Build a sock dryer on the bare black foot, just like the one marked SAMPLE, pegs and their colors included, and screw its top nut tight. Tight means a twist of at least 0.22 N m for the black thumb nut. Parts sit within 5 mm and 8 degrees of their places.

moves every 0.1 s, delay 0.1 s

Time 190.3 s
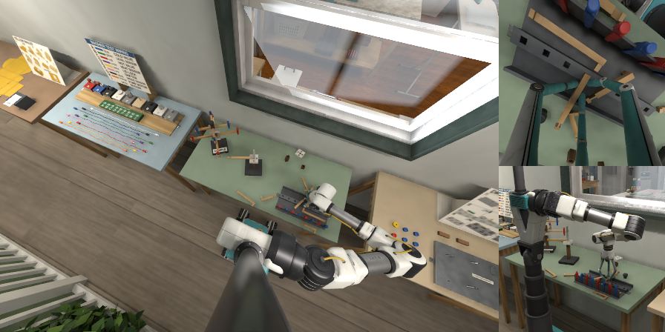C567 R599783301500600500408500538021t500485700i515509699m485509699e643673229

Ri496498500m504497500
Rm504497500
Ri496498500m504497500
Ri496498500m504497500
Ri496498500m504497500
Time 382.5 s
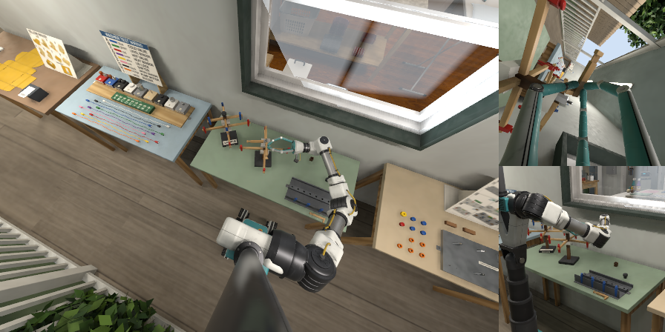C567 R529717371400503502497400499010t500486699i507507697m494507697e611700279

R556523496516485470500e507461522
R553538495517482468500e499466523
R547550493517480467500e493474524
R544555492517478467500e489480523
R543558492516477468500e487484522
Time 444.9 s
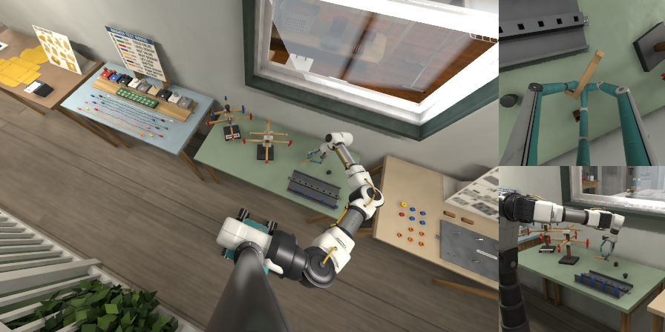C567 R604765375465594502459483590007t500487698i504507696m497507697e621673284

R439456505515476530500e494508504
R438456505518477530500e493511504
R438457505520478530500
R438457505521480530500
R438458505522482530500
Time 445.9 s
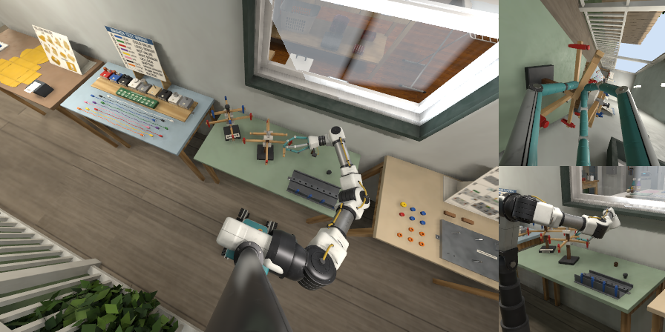C567 R552729378407537503466412534007t500487698i504507696m497507697e615684285

R437462506527494529500e470532508
R447471511523497524500e467526514
R461483516518499518500
R477494518511500511500
R488502516
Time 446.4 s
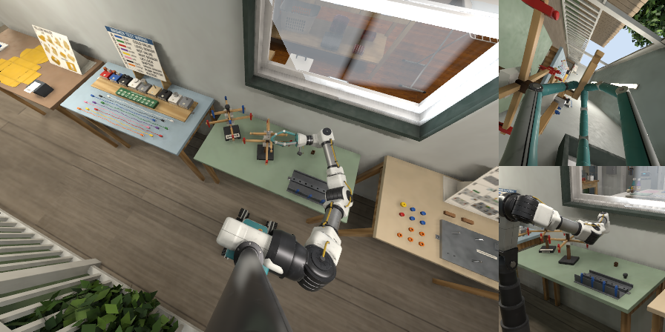C567 R532716382400506503494400504007t500487698i504507696m498507697e605694289

R494504511
hold
R498501502
R499500500500500500500
R499499500
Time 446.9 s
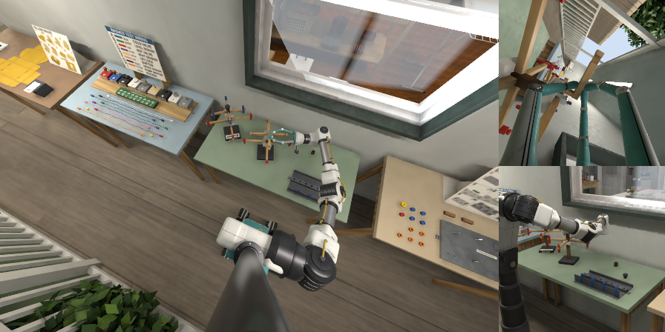C567 R530717386400500503500400499007t500487698i504507696m498507697e598694294

hold
hold
hold
R498501500498500500500
R498503501496500500500
R497505502495499500500
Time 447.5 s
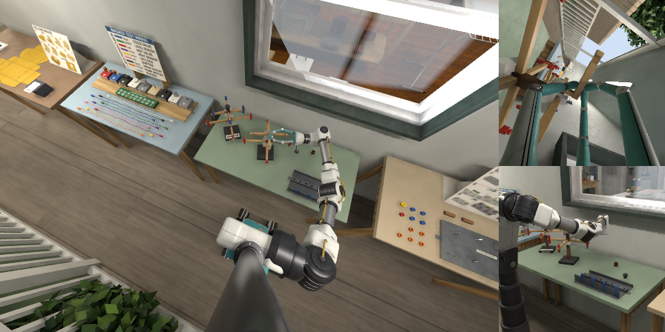C567 R530717387400500503500400500007t500487698i504507696m498507697e597694295

R498505502495499501500
R498503502496499501500
hold
R498500500
R498501499
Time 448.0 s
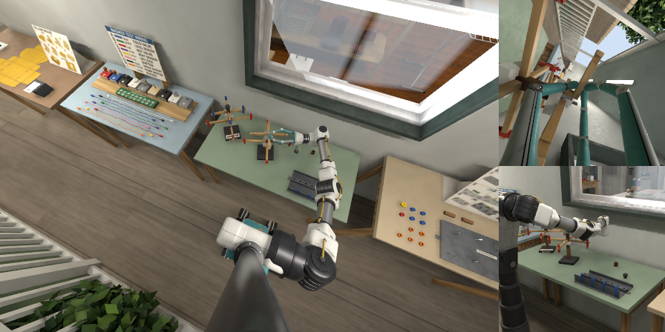C567 R530719388400499502501400506007t500487698i504507696m498507697e594692298

R498503499
R498505499
R498508499501501499500
R498510499
R499510499502500499500
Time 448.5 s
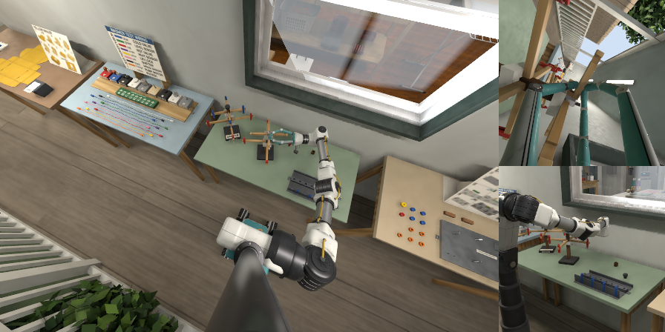C567 R530721388400499502501400505007t500487698i504507696m498507697e592692299

R499509499
R498505499502500500500
hold
hold
hold
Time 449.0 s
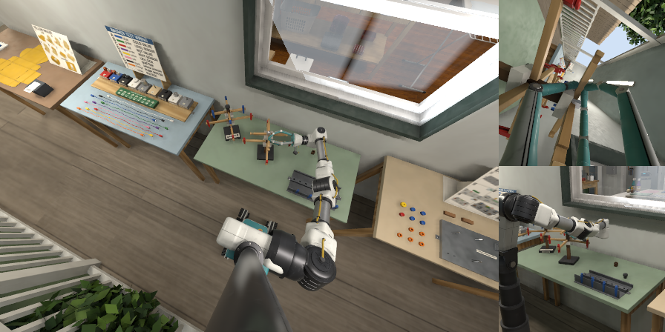C567 R530724388400499502501400503007t500487698i504507696m498507697e590692300

hold
R499499498t500527489i471480483m528479483
Rt500509497i490493496m510493496
Rt500499500i501500500m499500500
Rt500499500i501500500m499500500
Rt500499500i501500500m499500500
Rt500499500i501500500m499500500
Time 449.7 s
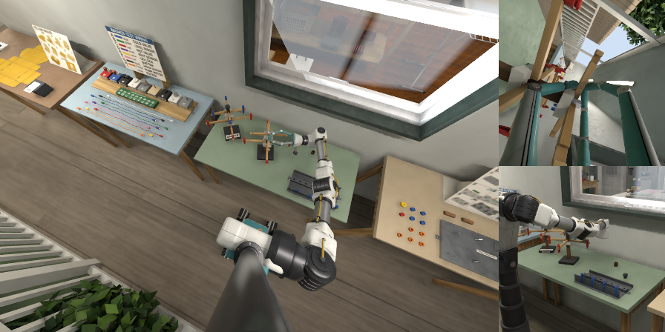C567 R530724388400499503501400503012t500484698i506509697m496509698e590692300

Rt500494500i507503500m493502500
Rt500491501i511503501m486503501
Rt500494501i511502501m484503501
Rt500499501i506500502m491501502
Rm498499501
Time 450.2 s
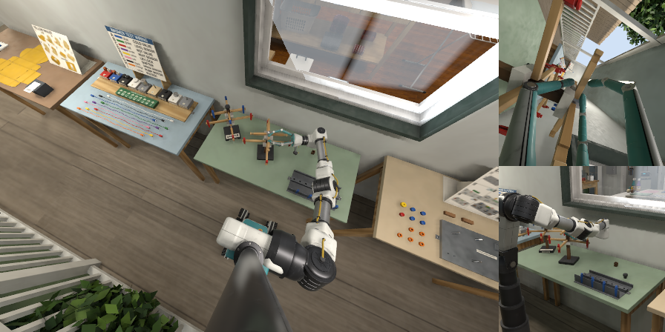C567 R530724388400499503501400503033t500476699i518511698m481512699e590692300

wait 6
R498499498
hold
hold
R503499497
R510499494
R521499490500500498500
R530501484500500495500e525497489
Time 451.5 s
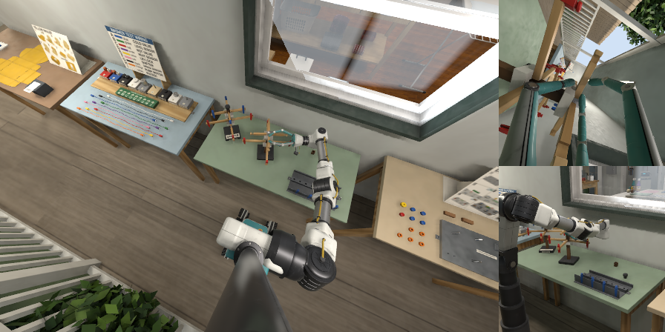C567 R532724387400500503501400503032t500477699i519511700m481512700e590692300

R533505476501500489500e543499473
R531510468501500482500e556499459
R527516459502499476500e562497449
R527521450502499469500e565489443
R528525443502498464500e563481440
